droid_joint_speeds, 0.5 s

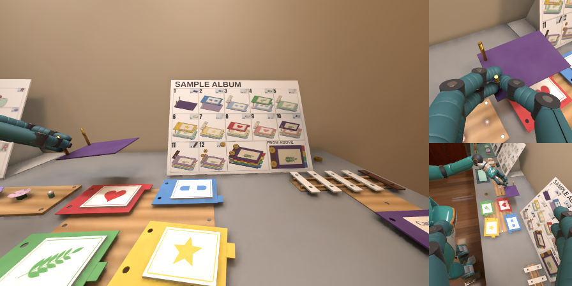R joints 47 76 42 119 -51 98 -87, 281 -267 455, 39 77 -50, 90 -42 6, 126, tips 0 -75 146, 12 74 147, -12 74 147. L joints 36 54 -13 110 73 -57 80, 554 195 123, 58 -59 -56, -71 -70 0, 0, tips 0 5 145, 12 -6 146, -12 -10 147. Torso joints 472. Base. Head -17 17. Camera 197 -27 209, 92 -27 -30, -29 -96 0

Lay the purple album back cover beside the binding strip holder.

[-0.01, -0.01, 0.02, 0.00, 0.00, 0.01, 0.00, 0.00, 0.000, 0.000, 0.000, 0.000, 0.000, 0.000, 0.000, 0.000, 0.000, 0.00, 0.00, 0.00, 0.01, -0.01, 0.00, 0.01, 1.00, 0.000, 0.000, 0.000, 0.000, 0.000, 0.000, 0.000, 0.000, 0.000, 0.000, -0.026, -0.042, -0.043, 0.00, 0.00]
